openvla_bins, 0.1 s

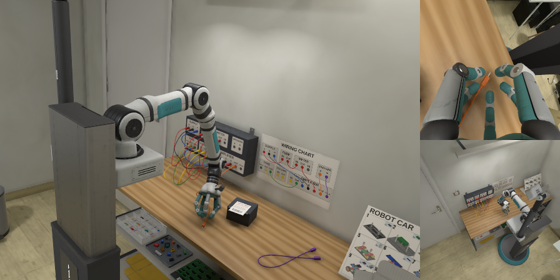R -19 349 1592, -19 92 -35, -91 -3 42, 43, tips 0 -29 147, 27 -9 146, 17 23 147, -18 25 147, -29 -10 146. Base. Camera 1688, 9 -94 -34

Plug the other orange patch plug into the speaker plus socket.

127 131 129 119 130 130 69 128 128 128 128 128 128 128 128 128 128 128 128 128 128 128 128 128 128
